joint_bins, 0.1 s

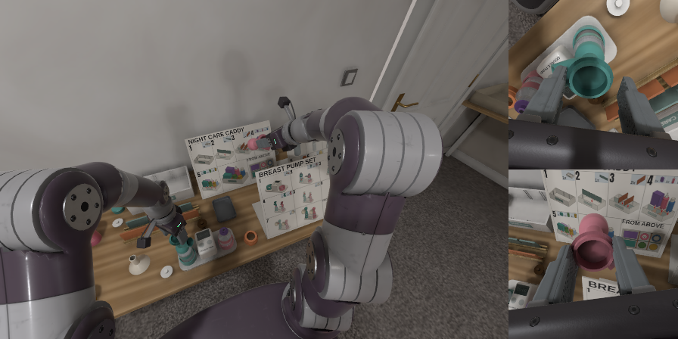R joints 27 2 8 114 67 37 83, 502 -271 399, 72 26 -64, 34 -94 1, 42. L joints -17 19 13 113 -3 34 -29, 397 92 193, 2 2 -100, 74 67 3, 58. Torso joints 752. Base. Camera 17 -32 810, 65 -26 -71, -38 -93 0

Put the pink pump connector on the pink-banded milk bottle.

128 128 128 128 128 128 128 88 128 129 129 126 128 130 171 156 128 128 128 128
